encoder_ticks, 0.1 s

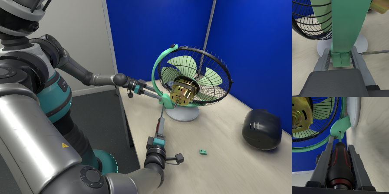R joints 72 59 -125 90 -131 -51 117, 433 -133 62, 49 87 -4, -16 4 -99, 30. L joints 18 34 -40 118 8 -42 32, 494 36 90, 83 -44 -35, -47 -89 0, 38. Torso joints 157. Camera 256 -515 507, 22 78 -58, 95 -30 -3
2866,2724,626,3068,553,1470,3376,30,2258,2432,1590,3385,2136,1565,2415,38,157

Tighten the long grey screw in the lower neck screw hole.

2814,2730,695,3056,516,1472,3070,0,2256,2427,1590,3387,2130,1561,2416,26,157
